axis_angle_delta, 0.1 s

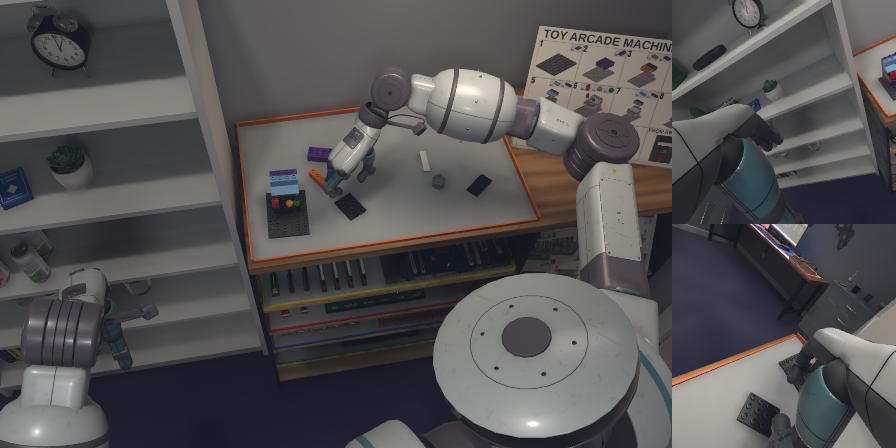R 747 -80 81, 0 4 -100, -16 99 4, 28, tips 24 24 135, 25 91 135, 9 55 92. L 561 473 274, 0 0 -100, -100 0 0, 119, tips 21 14 152, 30 -130 154, 6 -130 154. Camera 28 340 1183, 49 -26 -83, -47 -88 0

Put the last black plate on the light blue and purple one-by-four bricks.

right position: -0.1 0.0 -0.4; gripper: 2.9; thumb: 0.1 0.0 -0.2; index: 0.0 0.1 0.1; middle: 0.0 0.0 0.0
left position: 0.0 0.0 0.0
